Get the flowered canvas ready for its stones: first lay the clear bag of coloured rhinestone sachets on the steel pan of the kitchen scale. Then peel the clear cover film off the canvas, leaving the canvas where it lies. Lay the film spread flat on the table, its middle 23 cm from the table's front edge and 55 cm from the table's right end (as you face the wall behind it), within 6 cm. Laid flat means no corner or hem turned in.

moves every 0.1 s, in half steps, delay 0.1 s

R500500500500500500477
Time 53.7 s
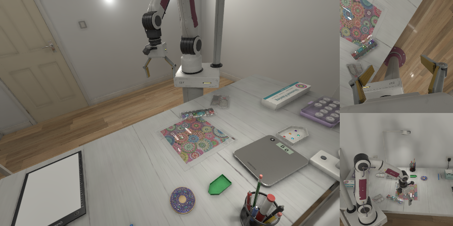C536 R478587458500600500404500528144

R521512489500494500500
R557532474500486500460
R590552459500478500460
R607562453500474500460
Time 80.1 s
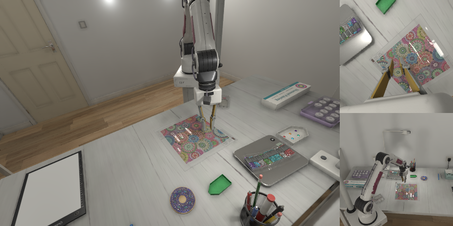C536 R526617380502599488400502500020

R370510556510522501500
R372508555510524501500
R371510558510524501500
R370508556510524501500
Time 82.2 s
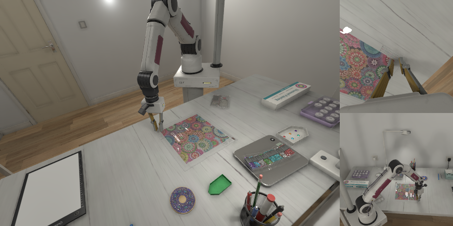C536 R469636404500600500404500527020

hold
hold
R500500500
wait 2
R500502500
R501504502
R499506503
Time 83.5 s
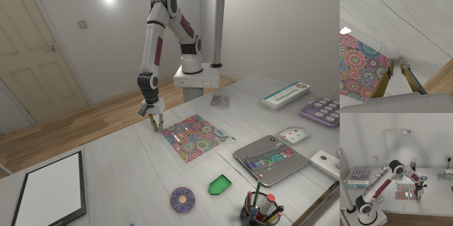C536 R469637404500600499404500527020

hold
R500504500500500500490
R500504500500500500490
R500504500500500500490
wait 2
R500504500
hold
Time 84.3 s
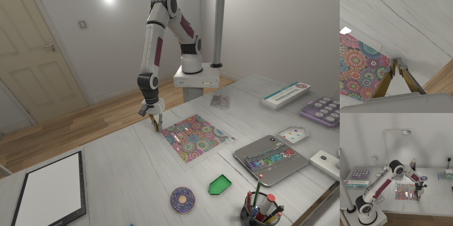C536 R469637404500600499404500527009

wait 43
R500502500500500500497
R500504500
hold
hold
hold
R500502500500500500507
hold
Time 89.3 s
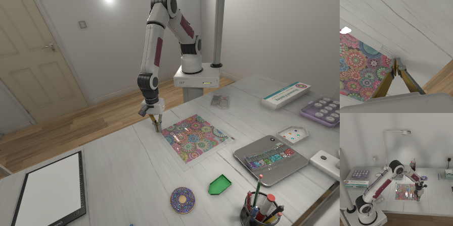C536 R469638404500600499404500527002

hold
hold
hold
hold
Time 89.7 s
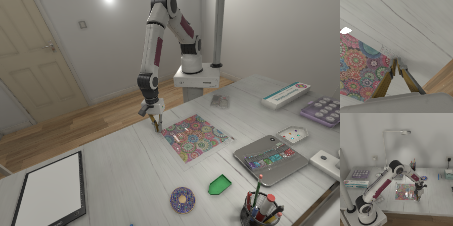C536 R469637404500600499404500527008

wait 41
R500504500500500500495
hold
hold
hold
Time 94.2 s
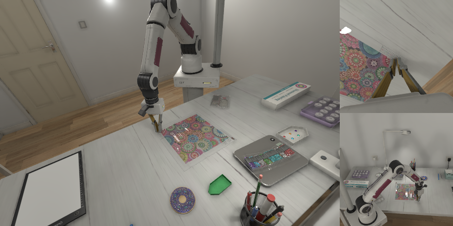C536 R469637404500600499404500527005

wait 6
R503496501
R506486499
R514474496
R525464491
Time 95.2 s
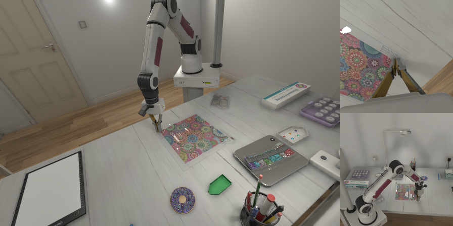C536 R469637404500600499404500527001

R538456489
R550448486
R554442485
R558440483
